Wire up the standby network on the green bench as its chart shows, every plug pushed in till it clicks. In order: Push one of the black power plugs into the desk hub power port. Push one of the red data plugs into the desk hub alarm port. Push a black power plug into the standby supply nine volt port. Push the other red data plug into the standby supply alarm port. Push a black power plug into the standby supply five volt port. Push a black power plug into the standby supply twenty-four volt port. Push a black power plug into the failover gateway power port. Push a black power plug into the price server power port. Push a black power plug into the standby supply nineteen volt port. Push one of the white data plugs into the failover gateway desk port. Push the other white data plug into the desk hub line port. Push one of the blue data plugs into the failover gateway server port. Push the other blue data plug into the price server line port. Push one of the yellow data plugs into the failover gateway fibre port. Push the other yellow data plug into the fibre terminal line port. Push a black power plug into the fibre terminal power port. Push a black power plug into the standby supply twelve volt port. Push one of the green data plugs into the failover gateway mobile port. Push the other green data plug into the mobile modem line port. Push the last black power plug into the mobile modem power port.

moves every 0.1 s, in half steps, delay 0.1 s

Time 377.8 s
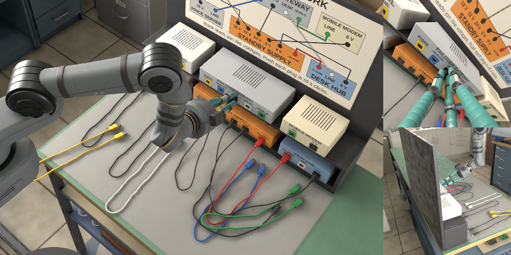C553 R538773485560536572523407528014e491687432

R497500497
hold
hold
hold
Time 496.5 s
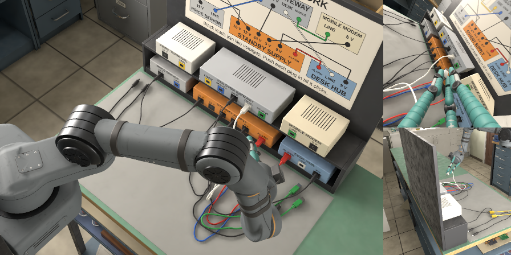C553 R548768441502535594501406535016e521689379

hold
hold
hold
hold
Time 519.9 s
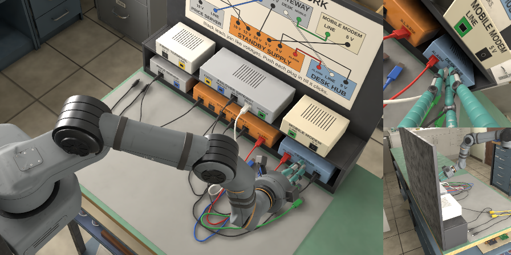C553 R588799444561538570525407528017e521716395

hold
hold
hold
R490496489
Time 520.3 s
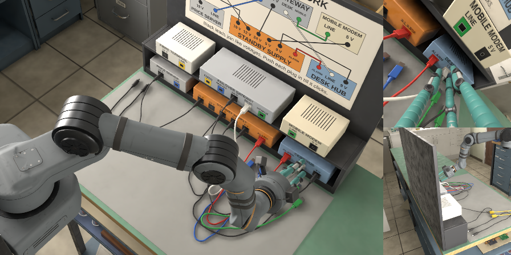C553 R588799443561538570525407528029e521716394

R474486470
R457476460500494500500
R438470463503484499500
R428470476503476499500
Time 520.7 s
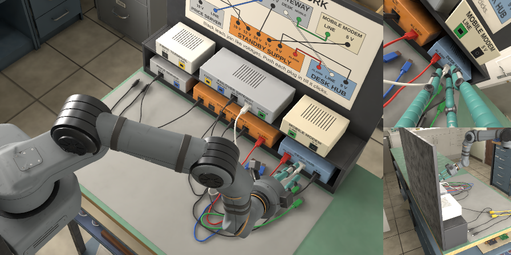C553 R579794436558537573523407529029e520710387

R423470491503468499500
R421468505503462499500
R420466512505462498500
R431486512505466498500
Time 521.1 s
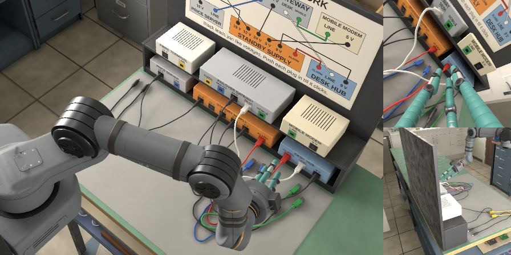C553 R563787436539536585515407532029e519704379

R447516506503474499500
R465536504502482501500
R487544500
R497534501
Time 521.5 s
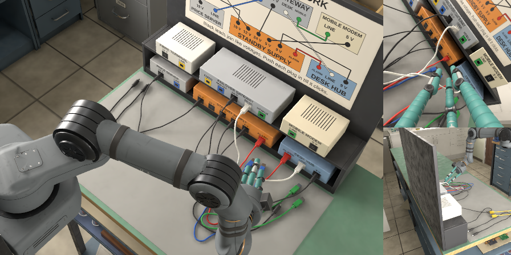C553 R555793437528534590510406533029e520711376

R500516500
R500504500
R500502500
hold
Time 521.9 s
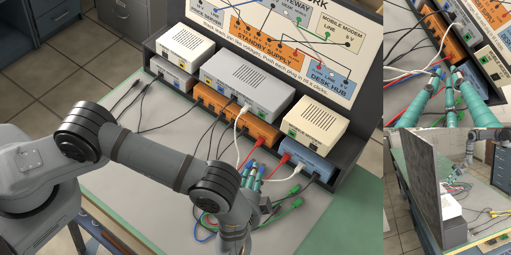C553 R555796437528534590510406533029e520713376

hold
R499500502500500500505
R500502509
R503506517
R503508521
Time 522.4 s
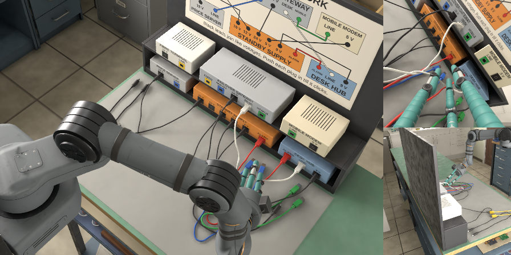C553 R555796439528534590510406533034e520713377

R503510521
R504508520
R504508520
R506508520
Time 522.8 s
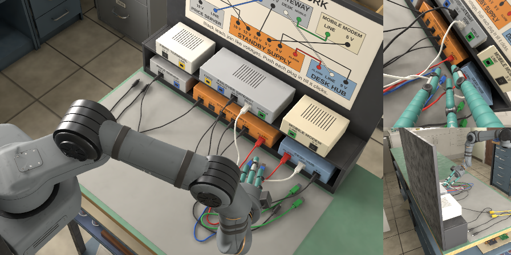C553 R556798443528534590510406532034e520715381

R505508522
R503508521
R504508520
R504508520
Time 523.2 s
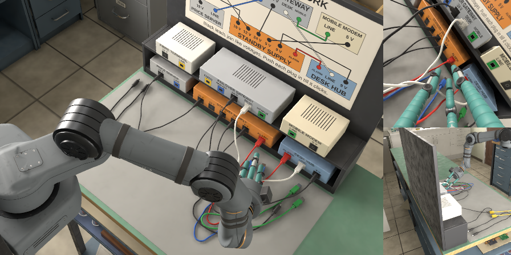C553 R557800448528534590510406533034e520717385

R504508520
R501514516
R501516512
R494514508
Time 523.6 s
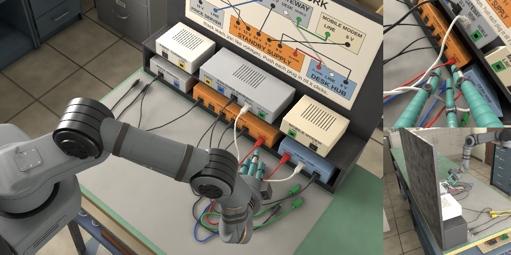C553 R557802451528534590510406533034e520720388

R486512507
R484512506
R487512505
R492516503
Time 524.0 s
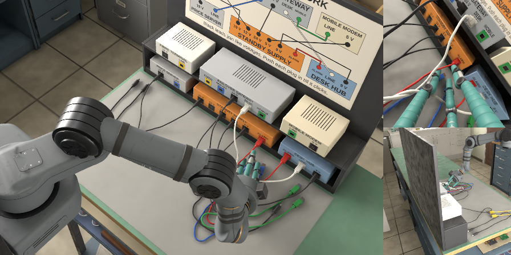C553 R555805453528534590510406533034e519722389

R497520501
R500518500
R500514500
R503514499
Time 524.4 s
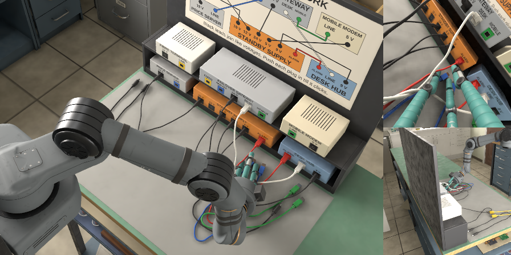C553 R554808453528533590510406532033e519726389

R504516500497500501490
R504518500497500501490
R504516500496500500490
R499514502496500500490
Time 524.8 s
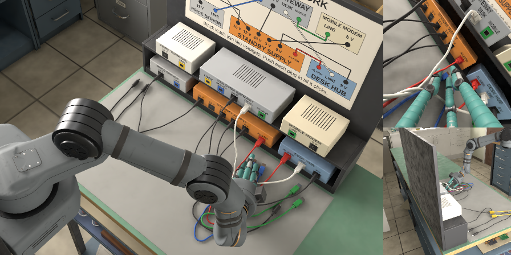C553 R555808453528533590510405531023e519727389

R497512501497500501478
R500510500497500501500
hold
hold
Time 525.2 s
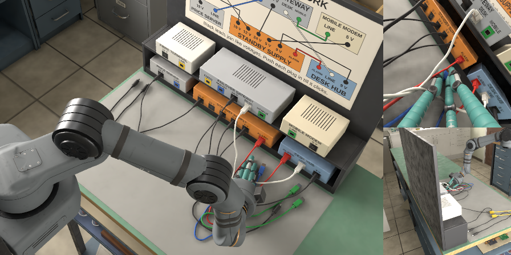C553 R555809453528533590510405531017e518727389

hold
hold
hold
hold
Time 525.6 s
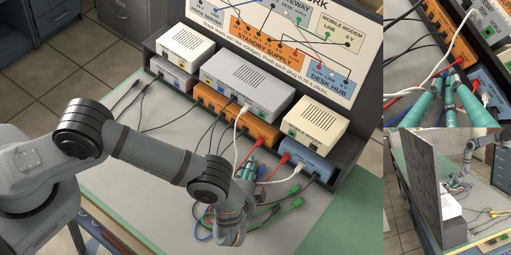C553 R555809453528533590510406531016e518727389

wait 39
R499506502
R499504497
R493500481
R487498461e503490464
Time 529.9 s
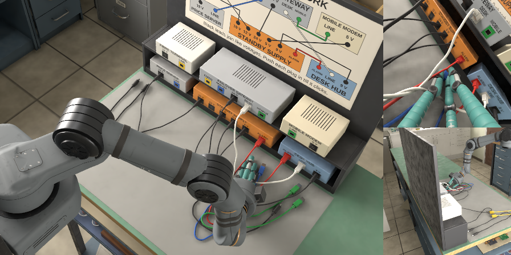C553 R555809452528533590510406532016e518727389

R483496442e508488444
R480490434e505484436
R483472446500498500500e499472449
R487454466
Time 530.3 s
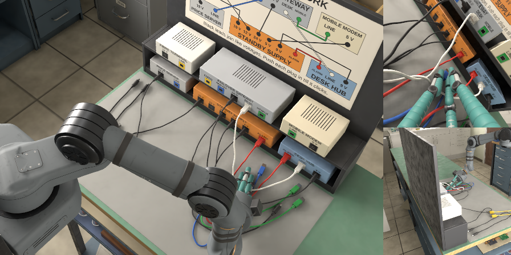C553 R551807440529534589510406532017e519724379

R493452486
R497462497
R500480500
hold
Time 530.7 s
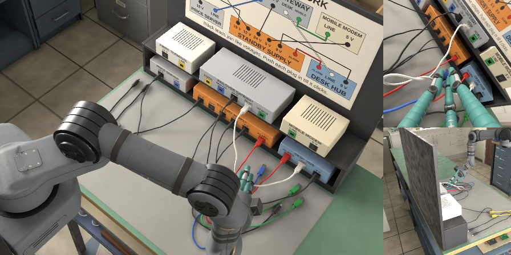C553 R550798437528535590510406533017e519714374

hold
hold
R500500500
hold
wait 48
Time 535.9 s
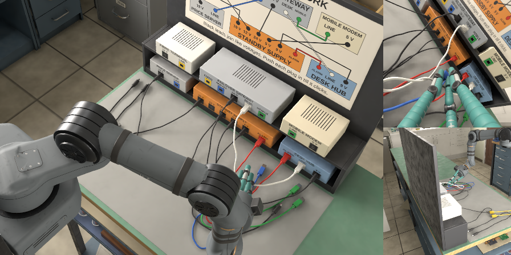C553 R550798437528534590510406533017e519714374

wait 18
R513502515500508500500
R526502530500516500500
R532504541500520500500
R533500539500522500500
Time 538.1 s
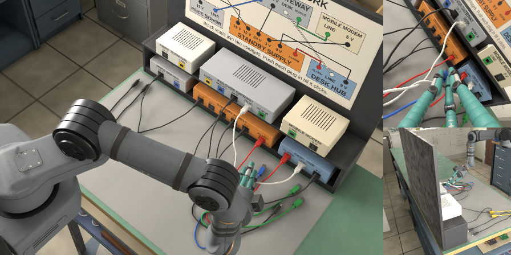C553 R553798441534534588512406532016e519714378

R528486530500524500500
R520468523500524500500
R508444512500520500500
R498424504500518500500
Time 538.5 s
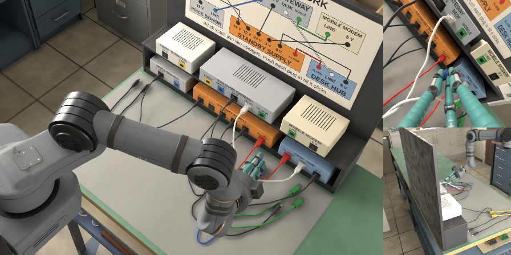C553 R559794447549534580518406529016e518711388

R492414498500516500500
R485416504501514498500
R469422519503510499500
R454430534503506499500
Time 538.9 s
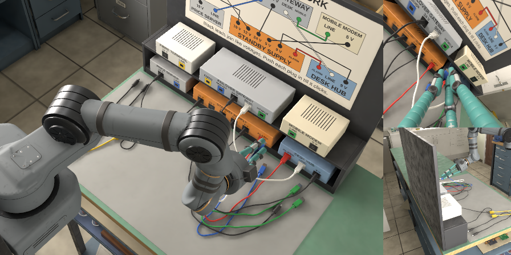C553 R556776448558535573521406528016e513692393

R439446547
R429462555
R424480560
R423492562
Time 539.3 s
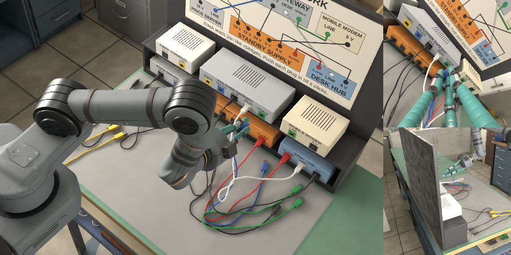C553 R541765459560535572522406527016e505681404

R424498564
R423500564e446504565
R423502564
R427504563
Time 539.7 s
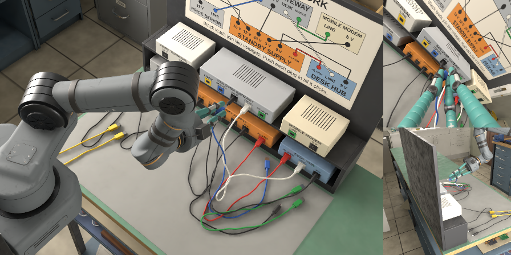C553 R524765473560534573521406526016e495682418

R460526559
R498546552
R519540544
R522522534e472506533
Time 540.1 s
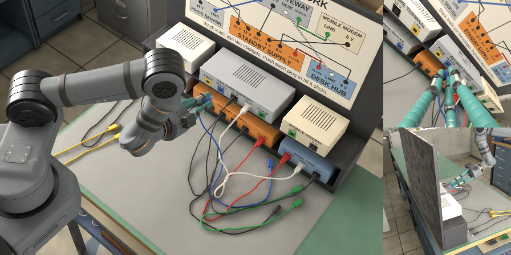C553 R520771483560534573521406526016e492688430

R513508519
R504500506
hold
hold
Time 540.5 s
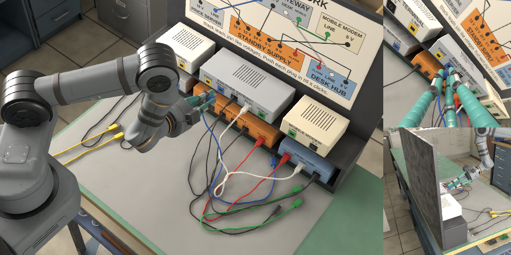C553 R523773487560534573521406527016e488689435

hold
hold
hold
hold
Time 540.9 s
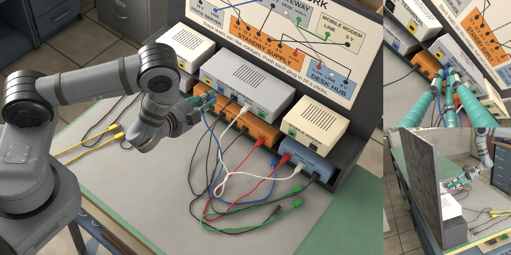C553 R523773487560534573521406527016e489689434

hold
hold
hold
hold
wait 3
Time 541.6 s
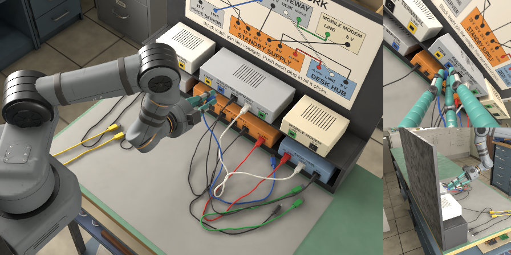C553 R523773487560534573521406527016e488689434

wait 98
R504500506499498502500
R508498510497498503500
R512498512
R509500513
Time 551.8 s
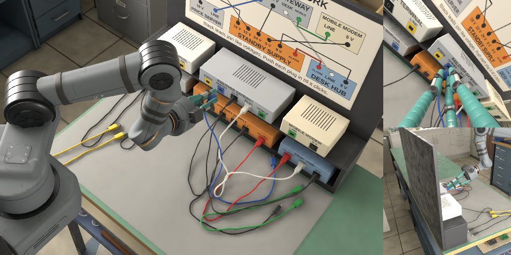C553 R524773488558536573522407528016e489688435

R509500513
R508500512
R509500509
R507500508
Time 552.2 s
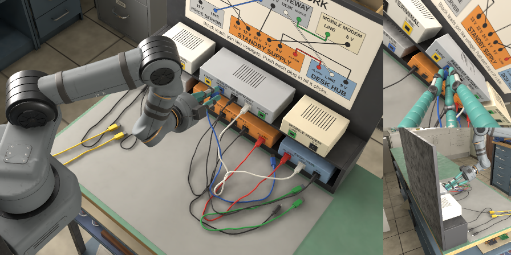C553 R526773491559536573522407528016e489687438

R507498510
R508500510
R511500514500500500500
R512500517
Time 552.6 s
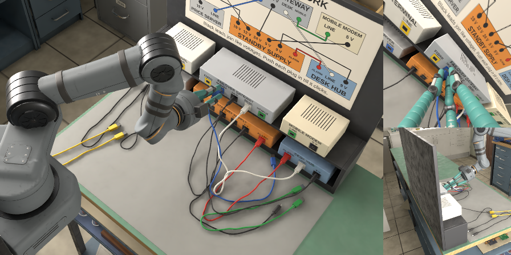C553 R527773492558537572523407529016e489687440

R512500517
R514500517
R517500521
R520500524
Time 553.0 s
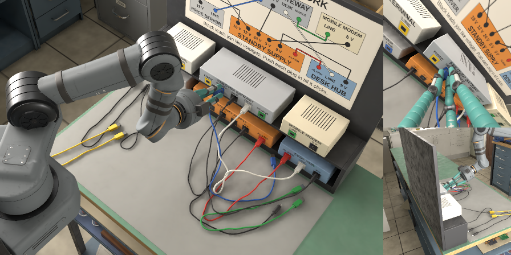C553 R528773493558538572524407529016e489686441

hold
hold
hold
R508500510
R503500503
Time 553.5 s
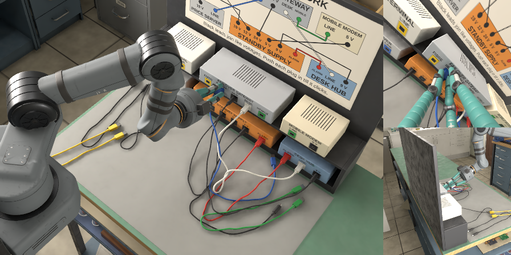C553 R528773494558537572523407529016e489686441

R498500499
R497500497
R495500496
hold
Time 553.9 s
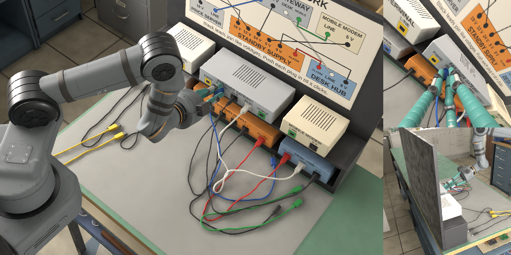C553 R528773494558536573522407528016e489687440

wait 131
R498498499500500500500
hold
hold
hold
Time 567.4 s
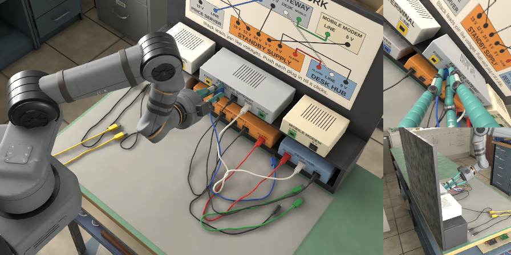C553 R528773494559536573522407528016e489687441

R500500500
hold
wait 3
R500500500500500500512
hold
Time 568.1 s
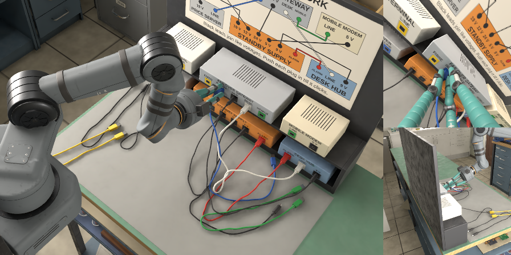C553 R528773494559536573522407528016e489687441

hold
hold
hold
hold
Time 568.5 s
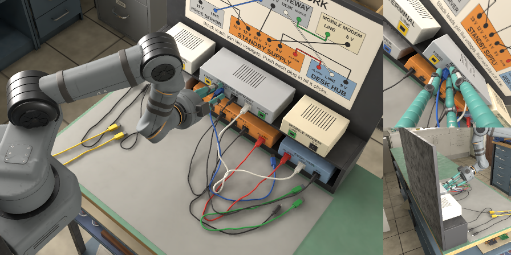C553 R528773494559536573522407528028e489687441

R493496492
R479486475
R464476455
R452468441
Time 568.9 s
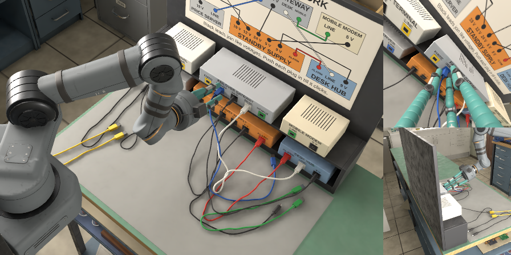C553 R524770488559536572522407528029e488684436

R465470433500498500500
R506476430500496500500
R543488430502496501500
R567496431502496501500
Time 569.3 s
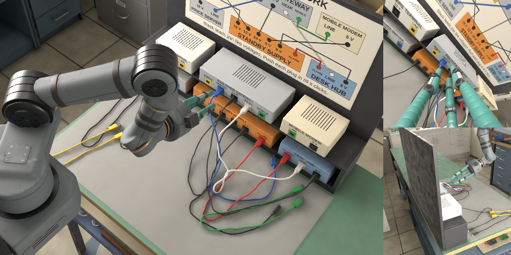C553 R522765476558536573522407529029e489680424

R575500437
R576500440501496498500
R573506441
R573518441500498500500
